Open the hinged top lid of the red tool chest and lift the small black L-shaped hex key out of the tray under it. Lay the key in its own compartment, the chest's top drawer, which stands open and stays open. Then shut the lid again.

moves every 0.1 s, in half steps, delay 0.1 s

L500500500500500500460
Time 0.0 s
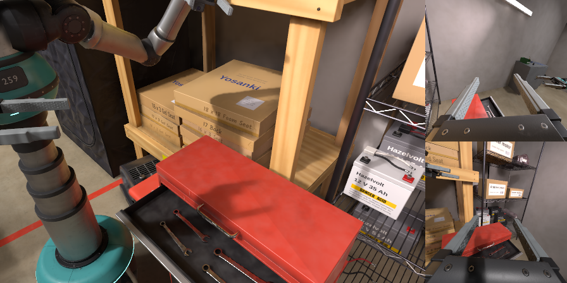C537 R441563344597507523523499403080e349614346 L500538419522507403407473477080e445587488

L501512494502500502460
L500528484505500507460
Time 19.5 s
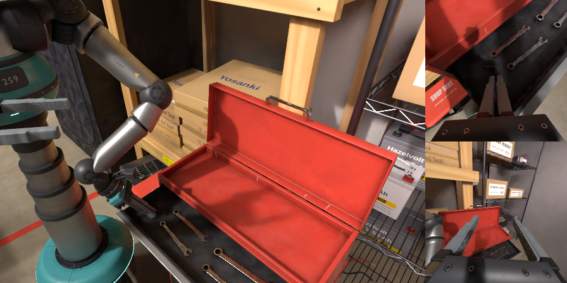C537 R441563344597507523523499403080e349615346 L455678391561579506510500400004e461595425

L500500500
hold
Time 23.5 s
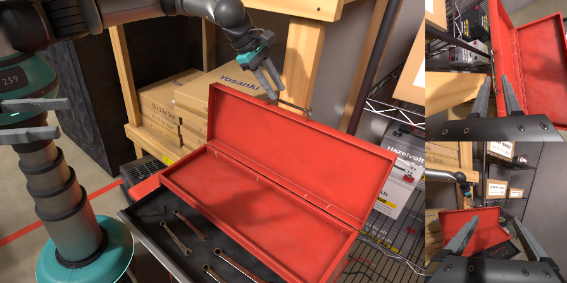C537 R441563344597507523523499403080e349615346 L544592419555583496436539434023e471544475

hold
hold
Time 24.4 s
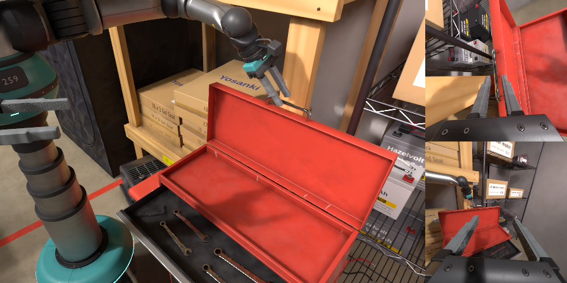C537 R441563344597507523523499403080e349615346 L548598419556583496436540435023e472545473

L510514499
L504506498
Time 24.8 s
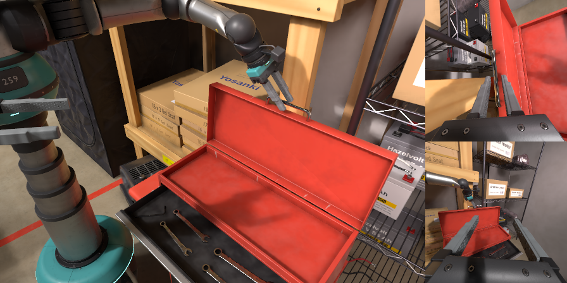C537 R441563344597507523523499403080e349615346 L550600418556583496436540435023e473545471

hold
L500502500500500500476
hold
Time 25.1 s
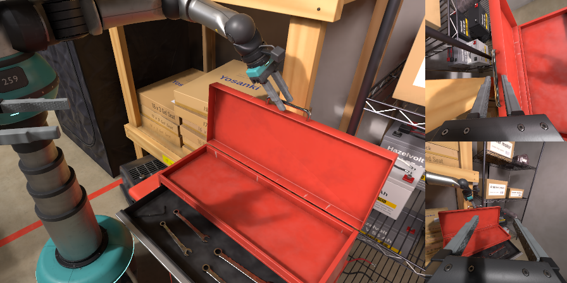C537 R441563344597507523523499403080e349615346 L550600419556583496436540435023e473545471

L500500500
hold
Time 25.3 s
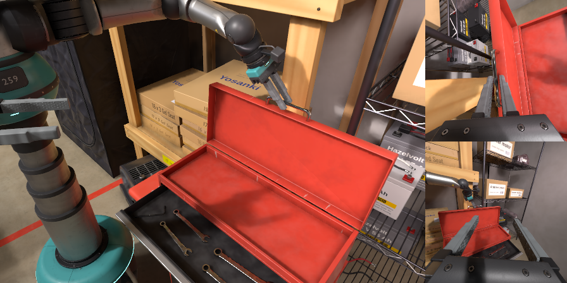C537 R441563344597507523523499403080e349615346 L550600419556583496436540435010e473545471

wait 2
L498500498
L491498489
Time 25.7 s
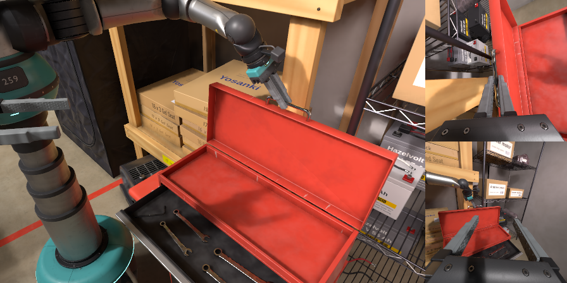C537 R441563344597507523523499403080e349615346 L550600419556583496436540435009e473545471

L478496478502500496500
L462494460507500495500
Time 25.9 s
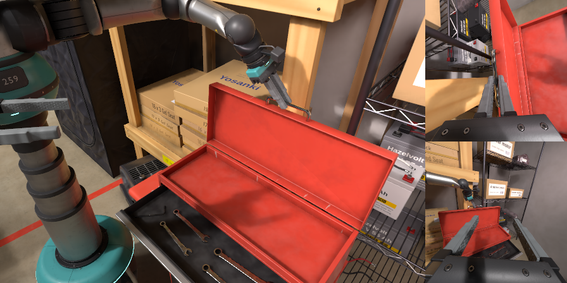C537 R441563344597507523523499403080e349615346 L550600418556583497436541435009e473545471

L451496449509500493500
L439502440509502491500e511492473
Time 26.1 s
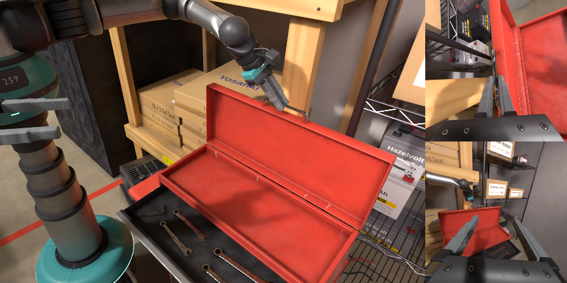C537 R441563344597507523523499403080e349615346 L546600415558581499438544436010e473545470

L434508433509502489500e514486461
L432518431511500489500e519496444
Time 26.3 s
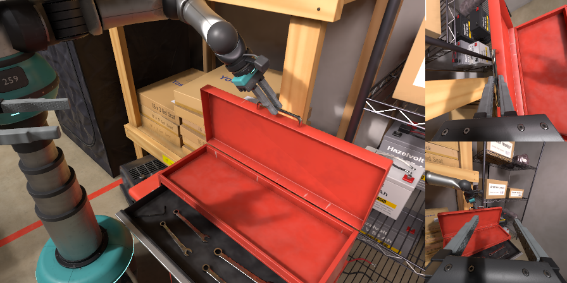C537 R441563344597507523523499403080e349615346 L541599409562579502439549438010e474544467

L432526431511500491500e520504434
L434534433511502491500e517502427
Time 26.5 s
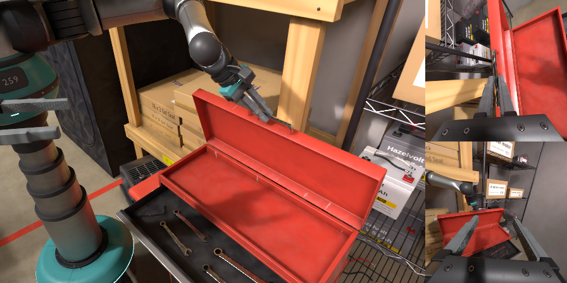C537 R441563344597507523523499403080e349615346 L534601401566575506442555440010e476543461

L438540438511502489500
L441548442511500491500
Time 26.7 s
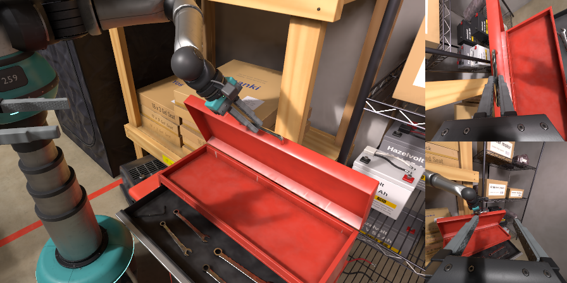C537 R441563344597507523523499403080e349615346 L526604394569572509444560443009e478544453

L443554444511500491500
L449560449513500489500
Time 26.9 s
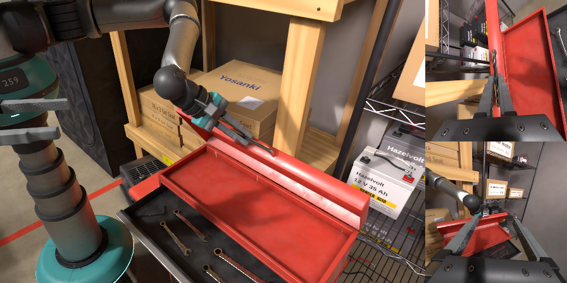C537 R441563344597507523523499403080e350615346 L520609388572568512447565445009e480546444

L452564453513500489500
L456568458511500489500
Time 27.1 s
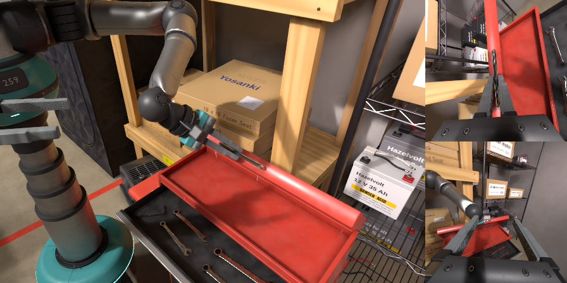C537 R441563344597507523523499403080e350615346 L514615382575564516451570449009e479550433

L459574462511500491500
L465578467513500489500
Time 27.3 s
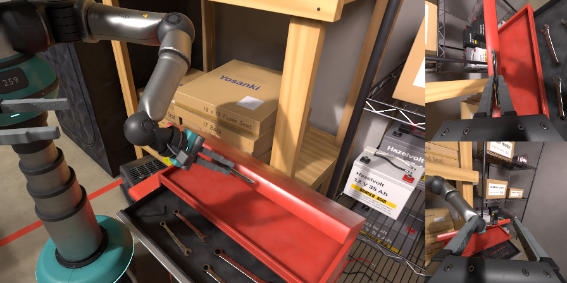C537 R441563344597507523523499403080e350615346 L510623377578560518454575452010e477555423

L469580471513500489500
L476574478511500491500
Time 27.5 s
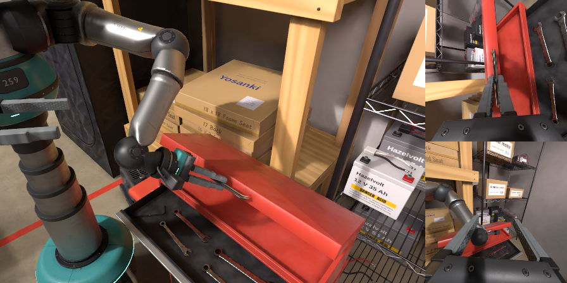C537 R441563344597507523523499403080e350615346 L506631373580555521457579455010e474562414

L481568484511502493500
L485556489509500493500
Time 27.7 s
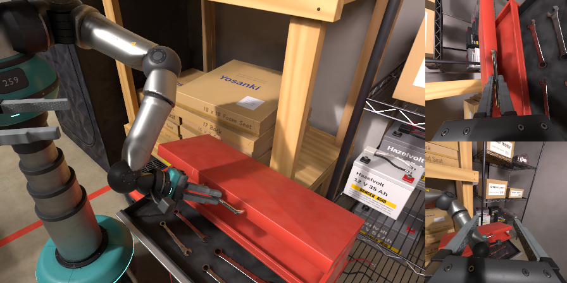C537 R441563344597507523523499403080e350615346 L503640370583551524461582459010e469569407

L489546493507500495500
L492534495506500497500
